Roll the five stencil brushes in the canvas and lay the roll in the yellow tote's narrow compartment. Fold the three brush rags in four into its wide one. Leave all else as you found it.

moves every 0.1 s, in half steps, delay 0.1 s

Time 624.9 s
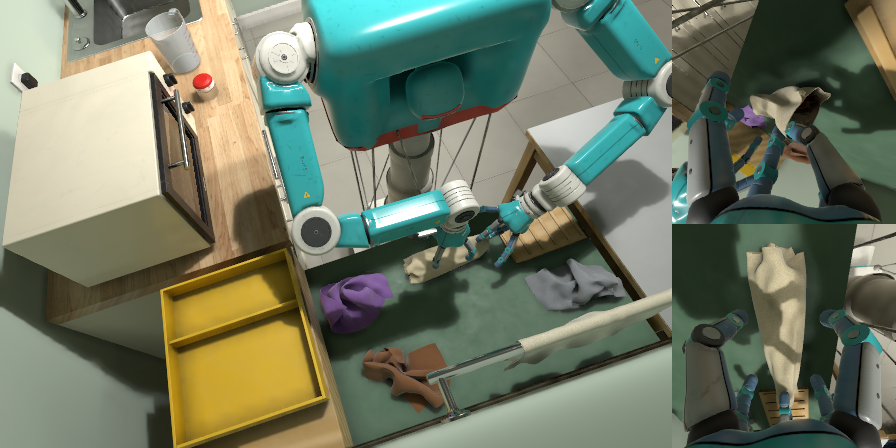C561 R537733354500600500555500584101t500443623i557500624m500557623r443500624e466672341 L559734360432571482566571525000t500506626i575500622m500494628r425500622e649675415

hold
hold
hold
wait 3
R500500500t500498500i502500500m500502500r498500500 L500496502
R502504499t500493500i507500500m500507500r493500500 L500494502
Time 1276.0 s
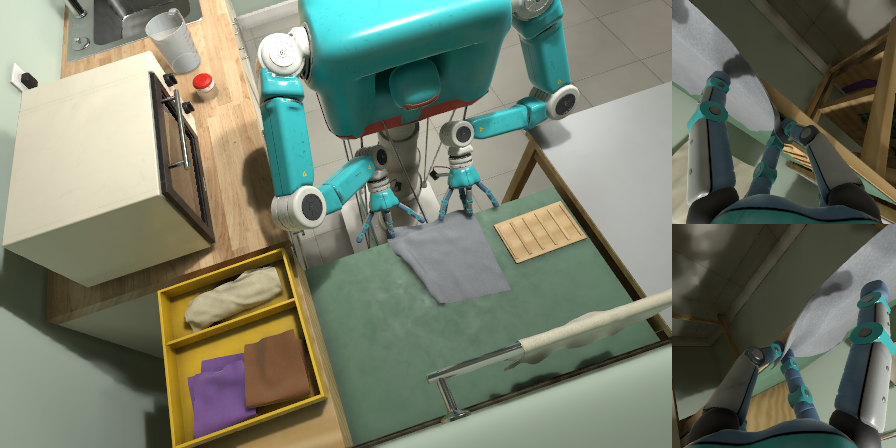C561 R504752375519569430518428433000t500492626i591500613m500504627r410500614e454684360 L557750388513572432487570570000t500506626i575500622m500494628r424500622e618716450

Ri494500504r505500504
Ri494500504
Ri494500504
Ri494500503
hold
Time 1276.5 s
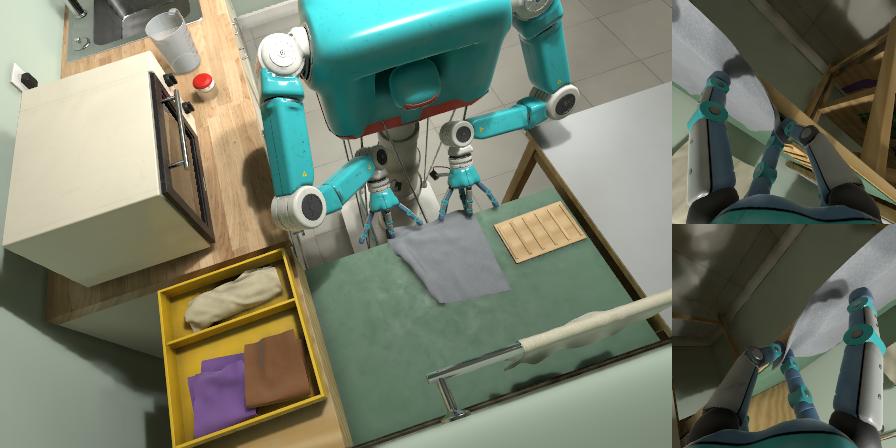C561 R504752375519569430518428433000t500492626i583500619m500504627r414500617e454684360 L557750388513572432487570570000t500506626i575500622m500494628r424500622e618716450

hold
Ri496500502
Ri496500502
hold
hold
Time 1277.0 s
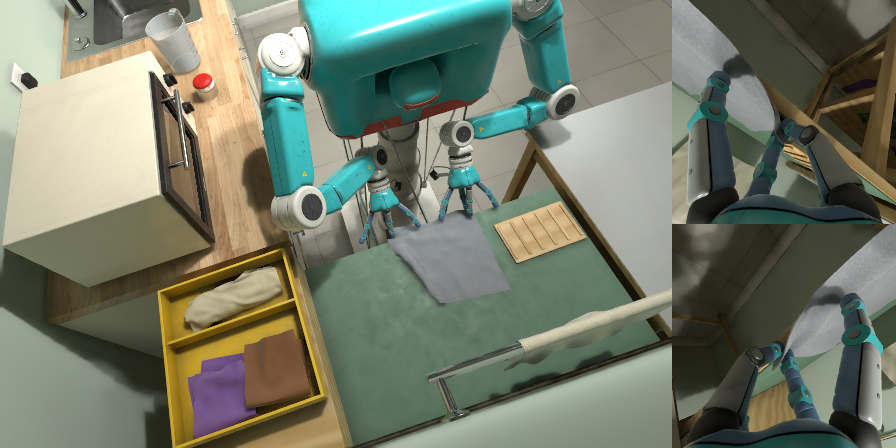C561 R504752375519569430518428433000t500492626i577500621m500504627r415500617e454685360 L557750388513572432487570570000t500506626i575500622m500494628r424500622e618716450

hold
hold
hold
hold
hold
